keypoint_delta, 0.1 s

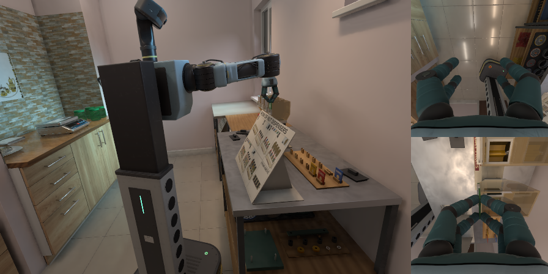R 357 208 1253, 4 100 0, 100 -4 1, 0, tips 19 -6 131, 19 8 131, -19 7 131, -19 -7 131. L -477 155 1570, 0 100 -1, 100 0 -2, 69, tips 19 43 131, 19 -43 131, -19 -43 131, -19 42 131. Base. Camera 494, -3 30 95, 100 9 0

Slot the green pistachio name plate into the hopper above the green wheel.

R501501500499501500499501500t500498500i500501501m500502500r500498500 L500500500496500500505500500t500500500i500500500m500500500r500501500
